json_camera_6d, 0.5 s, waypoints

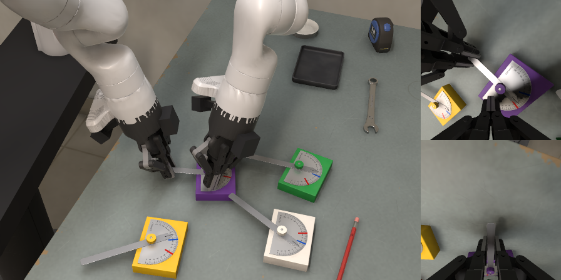R -80 43 957, 29 69 67, 8 -71 70, 11. L 4 63 925, -27 80 54, 77 -15 62, 0. Camera 747, 0 -70 -71
{"right": {"position": [-0.080, 0.043, 0.957], "rotation": [-0.953, 0.146, 0.265, 0.085, -0.712, 0.697], "gripper": 0.011}, "left": {"position": [0.004, 0.063, 0.925], "rotation": [-0.573, -0.580, 0.579, 0.774, -0.151, 0.615], "gripper": 0.000}}

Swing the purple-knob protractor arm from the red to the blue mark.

{"right": {"position": [-0.076, 0.062, 0.938], "rotation": [-0.918, 0.397, 0.023, -0.279, -0.685, 0.673], "gripper": 0.008}, "left": {"position": [0.005, 0.066, 0.930], "rotation": [-0.577, -0.581, 0.575, 0.772, -0.156, 0.617], "gripper": 0.000}}
